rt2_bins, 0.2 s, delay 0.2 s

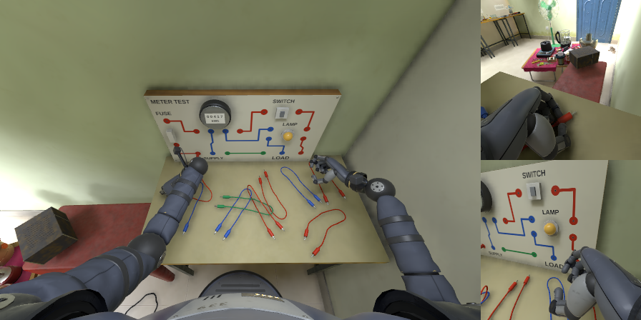R 519 -272 122, 19 67 -72, 97 0 26, 17, tips 17 25 106, 17 69 108, 6 44 74, -10 40 66, -22 39 60. L 520 306 -3, 35 34 -87, 71 -71 1, 3, tips 18 -32 107, 19 -57 108, 6 -43 74, -10 -40 66, -22 -39 59. Base. Head 0 52. Camera 125 -1 694, 62 0 -78, 0 -100 0

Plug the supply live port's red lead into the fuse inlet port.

0 128 128 128 128 128 128 210 128 128 128 128 128 128 128 128 128 128 128 128 128 128 128 128 128 128 128 128 128 255 128 126 127 129 129 127 128 128 128 128 128 128 128 128 127 128 128 128 128 128
